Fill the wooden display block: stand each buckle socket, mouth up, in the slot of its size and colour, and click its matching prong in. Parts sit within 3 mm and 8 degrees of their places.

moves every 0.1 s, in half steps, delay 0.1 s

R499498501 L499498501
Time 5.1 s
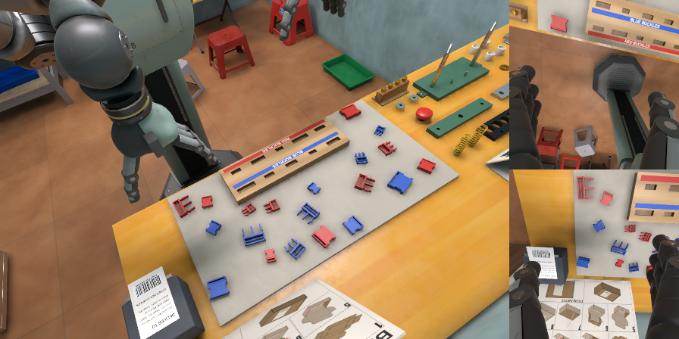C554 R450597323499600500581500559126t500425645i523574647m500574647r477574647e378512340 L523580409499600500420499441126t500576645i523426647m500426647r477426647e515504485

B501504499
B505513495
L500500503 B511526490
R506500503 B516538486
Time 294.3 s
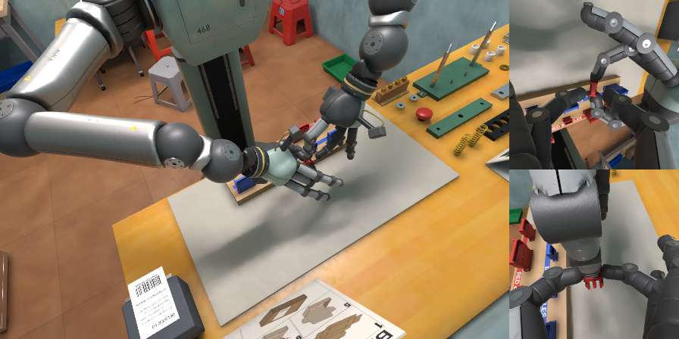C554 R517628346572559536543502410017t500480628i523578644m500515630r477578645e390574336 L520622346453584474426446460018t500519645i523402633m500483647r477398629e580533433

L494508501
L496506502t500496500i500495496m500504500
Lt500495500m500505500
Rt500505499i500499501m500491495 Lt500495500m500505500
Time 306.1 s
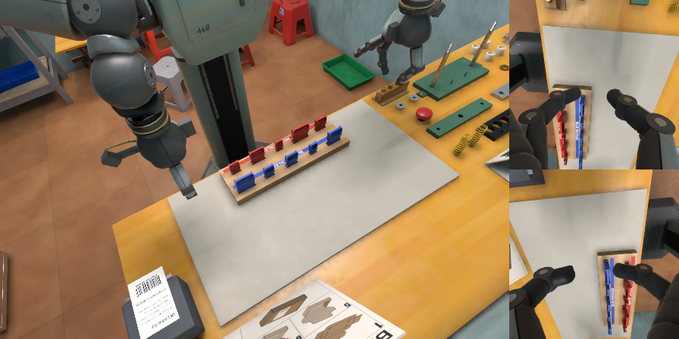C554 R452609327500600500453500588040t500470629i523603629m500528631r477601631e383521352 L570609392500600500548500412030t500524645i523398629m500477646r477398630e586522463

done
